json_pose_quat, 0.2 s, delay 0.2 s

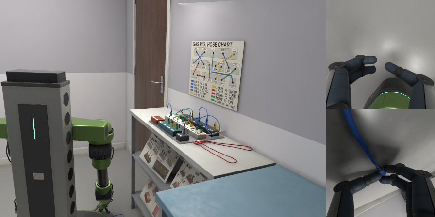R 528 -41 4, -3 63 -78, -86 38 33, 0, tips 0 -7 126, 12 14 130, -12 3 128. L 357 341 343, 11 33 -94, 48 -84 -24, 16, tips 0 17 130, 12 -16 131, -12 -16 130. Base. Camera -1224 -557 1334, 97 0 -24, 1 -100 3
{"right": {"position": [0.528, -0.041, 0.004], "rotation": [0.156, -0.473, 0.815, 0.296], "gripper": 0.000, "thumb": [0.000, -0.007, 0.126], "index": [0.012, 0.014, 0.130], "middle": [-0.012, 0.003, 0.128]}, "left": {"position": [0.357, 0.341, 0.343], "rotation": [0.149, -0.955, -0.239, -0.093], "gripper": 0.016, "thumb": [0.000, 0.017, 0.130], "index": [0.012, -0.016, 0.131], "middle": [-0.012, -0.016, 0.130]}, "base": [0.000, 0.000, 0.000]}

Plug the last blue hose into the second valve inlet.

{"right": {"position": [0.527, -0.041, 0.017], "rotation": [0.157, -0.474, 0.814, 0.296], "thumb": [0.000, -0.002, 0.124], "index": [0.012, 0.002, 0.125], "middle": [-0.012, 0.002, 0.127]}, "left": {"position": [0.358, 0.340, 0.343], "thumb": [0.000, 0.018, 0.130], "middle": [-0.012, -0.015, 0.131]}}
